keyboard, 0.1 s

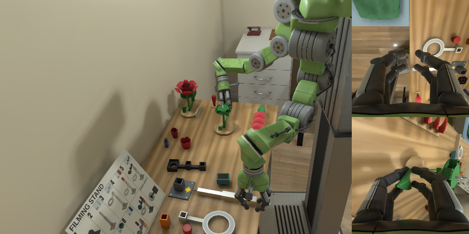R 160 1002 1501, 3 75 -66, -24 -64 -73, 3, tips 19 -9 146, 18 10 146, -18 9 146, -18 -9 147. L 140 839 675, 0 100 0, -93 0 36, 18, tips 18 17 146, 18 -17 147, -18 -17 147, -18 17 147. Base. Camera 1094, -8 56 82, 99 14 0

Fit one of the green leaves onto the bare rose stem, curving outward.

R> z2 thumb 0 -1 0 index 0 2 -1 middle 0 2 -1 L> x1
